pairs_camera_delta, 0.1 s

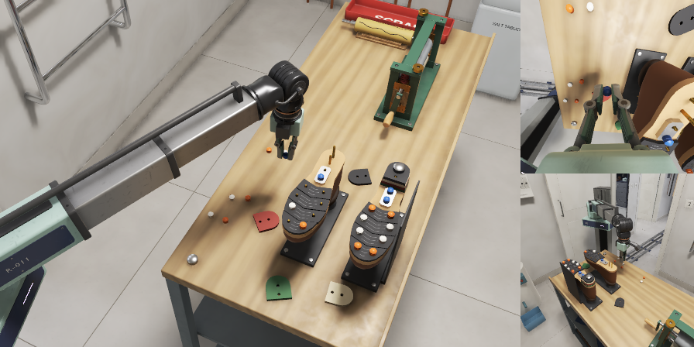R 64 -54 1446, 1 66 75, 96 19 -18, 14. Base. Camera 1210, -1 -66 -75

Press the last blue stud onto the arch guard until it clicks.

position x=+45 y=+9 z=-65 rotation rx=-0.2 ry=+0.1 rz=+0.0 grip=-14 | base forward=+0 left=+0 turn_left=+0.0
